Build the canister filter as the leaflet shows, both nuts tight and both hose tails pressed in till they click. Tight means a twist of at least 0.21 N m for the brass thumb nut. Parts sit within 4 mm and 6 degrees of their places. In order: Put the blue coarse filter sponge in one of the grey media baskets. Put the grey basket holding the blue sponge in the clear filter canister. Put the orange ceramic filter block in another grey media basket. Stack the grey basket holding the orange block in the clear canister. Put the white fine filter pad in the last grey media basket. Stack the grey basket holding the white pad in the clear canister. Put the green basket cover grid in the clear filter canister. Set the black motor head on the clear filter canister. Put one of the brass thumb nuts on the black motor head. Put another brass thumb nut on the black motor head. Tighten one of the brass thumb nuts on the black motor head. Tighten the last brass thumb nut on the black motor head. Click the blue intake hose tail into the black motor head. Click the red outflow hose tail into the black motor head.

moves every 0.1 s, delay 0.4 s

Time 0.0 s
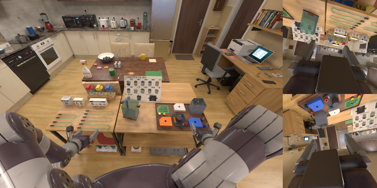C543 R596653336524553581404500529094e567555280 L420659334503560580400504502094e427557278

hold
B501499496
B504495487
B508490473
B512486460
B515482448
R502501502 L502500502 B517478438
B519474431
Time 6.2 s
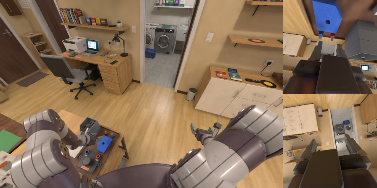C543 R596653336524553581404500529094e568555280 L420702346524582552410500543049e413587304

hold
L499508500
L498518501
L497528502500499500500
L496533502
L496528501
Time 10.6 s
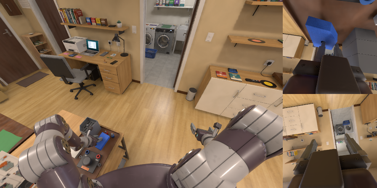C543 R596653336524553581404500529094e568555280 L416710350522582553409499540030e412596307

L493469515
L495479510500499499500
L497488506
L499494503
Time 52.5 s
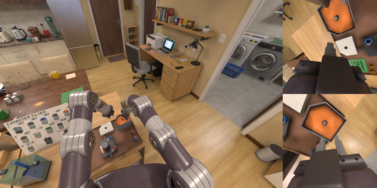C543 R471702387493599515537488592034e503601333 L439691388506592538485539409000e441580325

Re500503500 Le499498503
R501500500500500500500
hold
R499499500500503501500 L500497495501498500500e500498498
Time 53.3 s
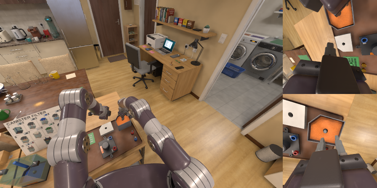C543 R467703388493599515561492579034e501604332 L435686383502590545497545411000e440574320

R490499502498517503500 L485478474501484497500
R492501501499515503500 L479471462495477496500
R495499500500510502500 L477467457491475494500
R498498499 L481469458489476492500
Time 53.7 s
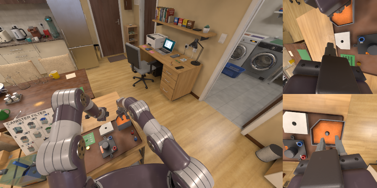C543 R463703390492599515577496563034e500609332 L431679377497586551510551415000e440569312

L484474465490480491500
L487478473492483492500
L491484481494488495500
L494490487495492498500
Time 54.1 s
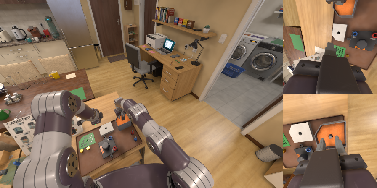C543 R459703390492599515588499548034e499612332 L423668362489590543539544419000e439557298

L497495492497496499500
hold
hold
hold
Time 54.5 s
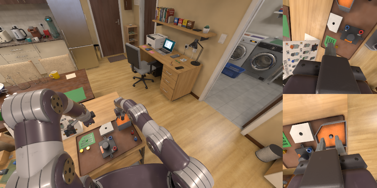C543 R459703391492599515588499548034e499613332 L418661352490594532559532426000e438552293

hold
hold
hold
R503506498500501501500
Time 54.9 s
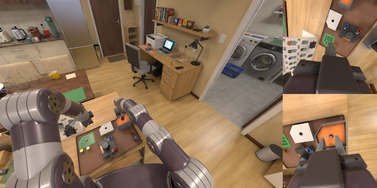C543 R459703391492599515588499548034e499612332 L417660350490595529562529427000e438551292

R504513498
R504519498500501500500
R503521499500501500500
R502518498
R501511499
R501505499
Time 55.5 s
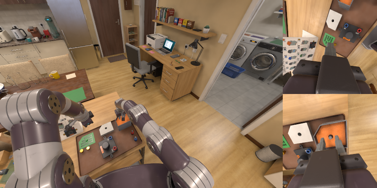C543 R460707390492599515588500547034e499614332 L417660351490595529562529427000e438551292

hold
hold
R501499499
R501499499500500500466
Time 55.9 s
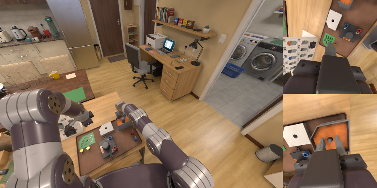C543 R460714390492599515588500547034e499622332 L417660350490595529562529427000e438551292

hold
hold
hold
hold
hold
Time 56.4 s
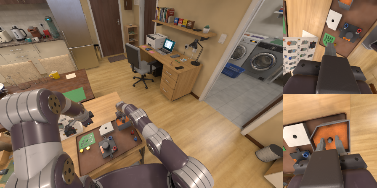C543 R460714390492599515588500547019e499623332 L417660351490595529562529427000e438551292

hold
hold
R502499498
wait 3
R503490498
R506480496
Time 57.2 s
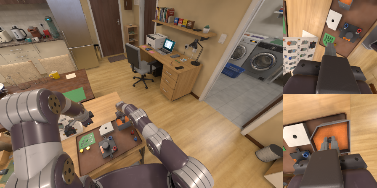C543 R461714390492599515588500547013e499622332 L417660350490595529562529427000e438551292

R517465493501503501500
R531455486500505500500
R541450481499507500500
R547451478499508500500
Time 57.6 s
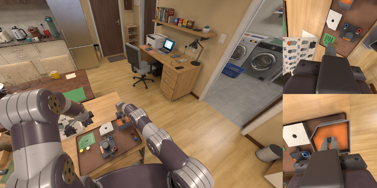C543 R461713390492599515588500547013e499620332 L417660350490595529562529427000e438551292

R550453478499508499500
R550454478499508499500
R550454478499508499500
R550454478499508499500
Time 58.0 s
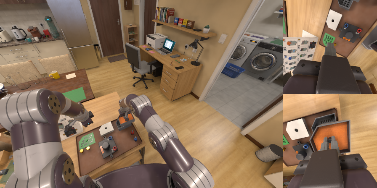C543 R474694384492598516592501540013e506586330 L417660350490595529562529427000e438551292

R550455478500508499500
R548457479500508499500
R541462481499507499500
R533469485499506500500
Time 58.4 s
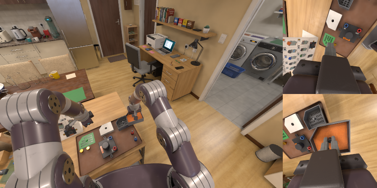C543 R494675374494598517596501529013e519563322 L417660350490595529562529427000e438551292

R523478490
R514486494500502499500 L500499499
R507493497
R502497499500501500500
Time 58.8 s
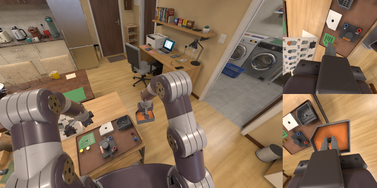C543 R511660367496598517598501520013e528551313 L416660351490595529562529427000e437551292

hold
hold
hold
hold
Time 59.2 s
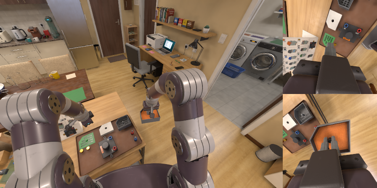C543 R518654364497598517599500516013e533547308 L416659351490595529562529427000e437551292

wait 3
R500498499 B499504502
B496515509
B493529519
B489542528
B487551534
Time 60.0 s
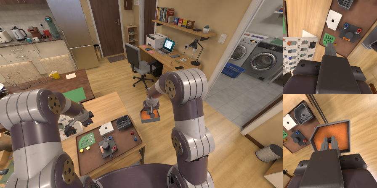C543 R518654364497598517599501515013e532547307 L416659351490595529562529427000e437551292

B485555536
R500499499 B486552534
B488544529
B492531521
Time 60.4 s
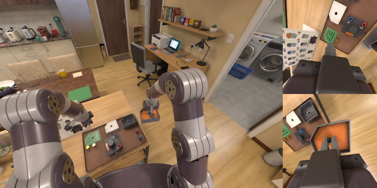C543 R516654363496598517599501515013e527547306 L415659350489595529562529427000e432551289

B496516511
B500508505
B502514506
B502527512
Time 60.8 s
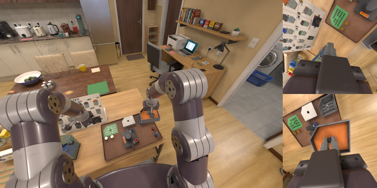C543 R518654364498598517599500515013e535547308 L417660351490595530562529427000e440551292

B502540519
B503551524
B503559527
B503563529
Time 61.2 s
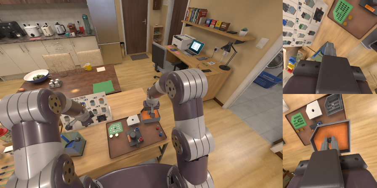C543 R516655364496598517599502515013e527547308 L415659351489595529561530427000e432551291

B504563529
B504560528
B503554526
B502547522
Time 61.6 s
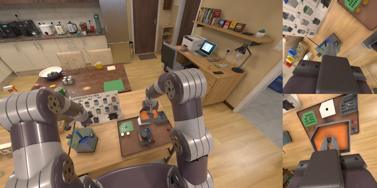C543 R517654364497598517599500516013e532547308 L416660350490595529562529427000e437551292

B502537517
B502524511
B501511505
hold
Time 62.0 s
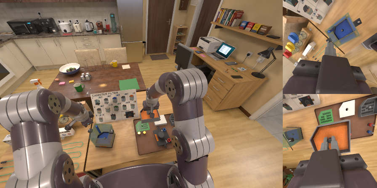C543 R518654364497599517599500515013e531547307 L417660350490595529562529427000e436551291

hold
hold
hold
hold
